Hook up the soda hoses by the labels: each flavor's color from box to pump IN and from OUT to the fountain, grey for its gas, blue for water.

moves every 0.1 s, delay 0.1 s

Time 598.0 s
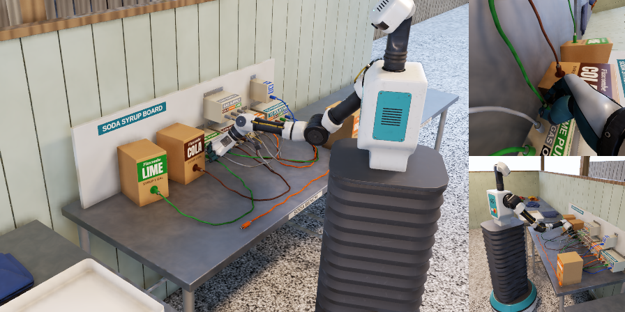C525 R479740753457576549437514424010t515529624i515565625m506543573r490541566l479539559e580686709

hold
Ri500495500
R501498498t500503500i501495500
Rt500503500i501495500
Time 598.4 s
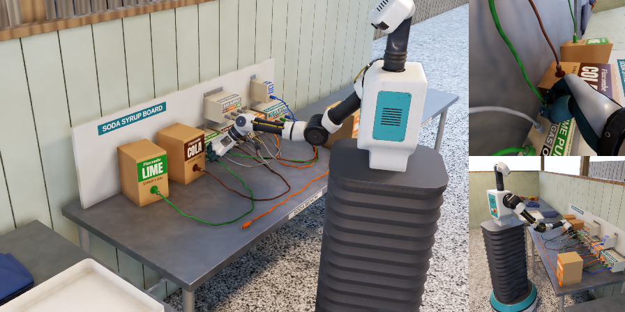C525 R480740753457576549437514424004t515533624i515561625m506543574r490541566l479539560e581686709

Ri501495500
Rt500503500i500495500
Rt500503500i500495500
Rt500502500i500497499
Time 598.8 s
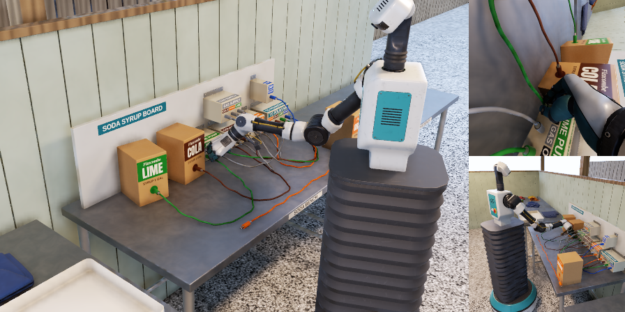C525 R480740753457576549437514424000t515535624i516556626m506543574r490541566l479539560e581686709

Rt501509497i502490496m500500499r500500499l500500499
Rt501515495i503484494m500500497r500500497l500500497
Rt501516495i503484494l501500497
Rm500500497r500500497
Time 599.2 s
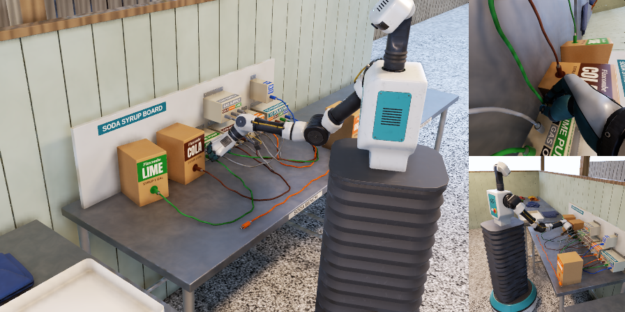C525 R479740753457576549437514424000t515536624i517554626m506543572r490541564l479539558e581686709

Rm500500497r500500497l501501497
Rm500500497
Rm500500497r500500497
Rm500500497r500500497l500500498
